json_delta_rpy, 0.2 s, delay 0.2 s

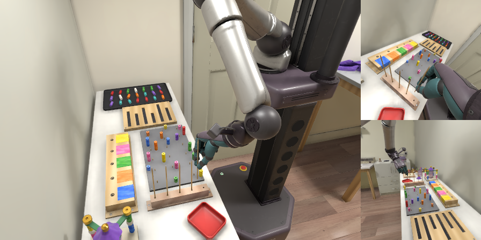R 432 267 115, 34 7 -94, 20 -98 0, 0, tips 15 40 124, 16 54 126, 6 44 69, -10 41 61, -21 41 55. Base. Camera 614 699 611, -23 -78 -59, -96 29 -1

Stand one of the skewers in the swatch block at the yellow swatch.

{"arm": {"position": {"x": 25.7, "y": -36.5, "z": 0.3}}}
